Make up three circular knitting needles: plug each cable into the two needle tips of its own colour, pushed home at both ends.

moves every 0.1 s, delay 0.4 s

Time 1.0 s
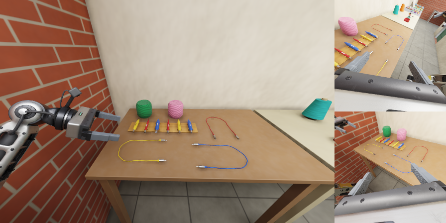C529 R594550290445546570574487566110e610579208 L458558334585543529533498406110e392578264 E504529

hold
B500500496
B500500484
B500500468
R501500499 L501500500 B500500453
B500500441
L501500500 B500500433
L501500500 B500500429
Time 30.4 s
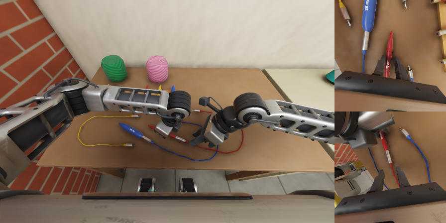C554 R527601297453589499547525585034e618553271 L496609310477596513552500586040e436555308 E500554

R525500519505491498500 L500493534500518500500e494483504
R503501522505491498500 L501495535500519500500
R478503521504491499500 L503495535500519500500
R461503519504492499500 L505496534501520500500
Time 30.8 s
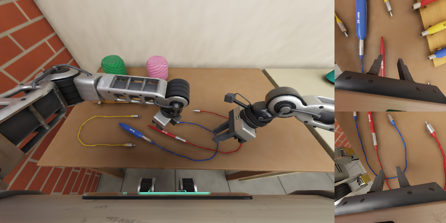C554 R548600300456590499536519591034e627539257 L495603317479596516563500578041e435548311 E500554

R451504516505492499500e474526545 L508497534501520500500
R449504514505492499500e470522545 L509498534500519500500
R449503514505492499500 L511499533500519500500
R450503514505491499500 L512499532501520500500
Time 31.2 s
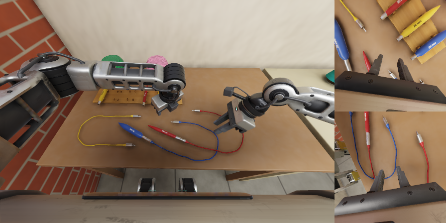C554 R547600309458591499524512596034e626541261 L496600332484596521582501558041e433541312 E500554

R455503515505492500500 L514500532501520500500
R462503515504494500500 L515501531500519500500
R476502511503496500500 L516501528500518499500
R488501506 L514501524501516499500
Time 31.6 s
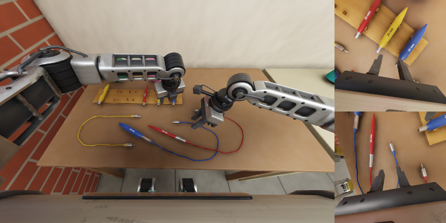C554 R525602315459591500512505599034e613552280 L500600346491596525595501532041e436539313 E500554

R496500503 L510501516501511500500
L506500508500506500500
R500500500500499500500 L502500503
hold
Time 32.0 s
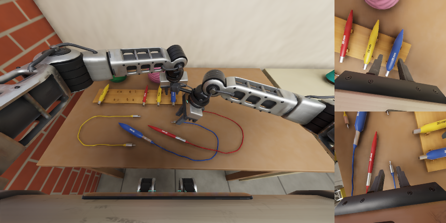C554 R511603320460592502504500600034e600557291 L507600359499596526600500505041e442538313 E500554

R500500500500500500500
hold
hold
R501504500500500500488 L499504500500500500495
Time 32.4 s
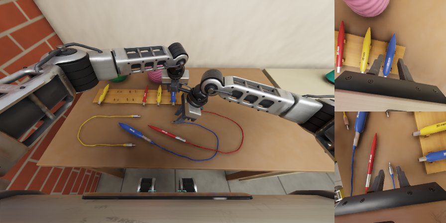C554 R511603321460592501503500600034e599557292 L509600362501596527600500497041e446538313 E500554

R501508499 L499508500
R501514499 L499513500
R500517500 L500516500
R500514500 L500514500
R500508500 L500509500
